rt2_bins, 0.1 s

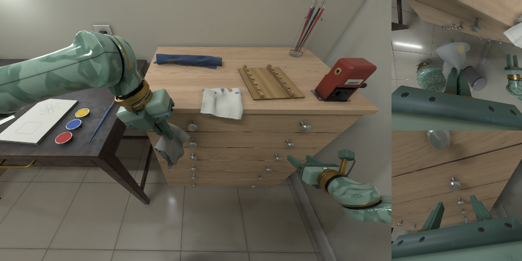R 526 -389 650, 84 -1 -55, -1 -100 0, 60. L 499 76 827, -1 -34 -94, 0 -94 34, 3. Base. Head 0 50. Camera 259 0 1134, 64 0 -77, 0 -100 0

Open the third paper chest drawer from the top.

0 128 128 121 128 128 128 115 128 128 121 128 128 128 246 128 128 128 128 128
